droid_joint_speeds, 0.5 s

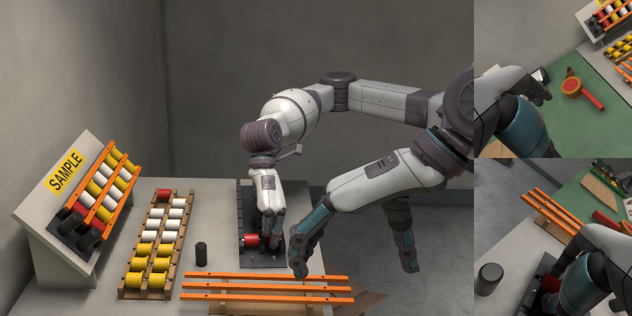R joints 116 54 -87 115 107 -60 -40, 610 -93 38, 1 -1 -100, -9 100 -1, 14, tips 22 35 153, 23 84 154, 9 55 79. L joints 91 83 -16 130 88 -99 42, 520 398 335, 0 0 -100, -100 0 0, 119, tips 22 14 152, 30 -130 154, 6 -130 154. Torso joints 349. Base. Camera 654 929 726, 4 -91 -42, -100 -4 0

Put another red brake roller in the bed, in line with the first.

[0.00, 0.00, 0.00, 0.00, 0.00, 0.00, 0.00, 0.85, -0.001, -0.012, 0.001, -0.001, 0.010, 0.001, 0.000, 0.000, 0.000, 0.00, 0.00, 0.00, 0.00, 0.00, 0.00, 0.00, 0.00, 0.000, 0.000, 0.000, 0.000, 0.000, 0.000, 0.000, 0.000, 0.000, 0.000, 0.000, 0.000, 0.000]
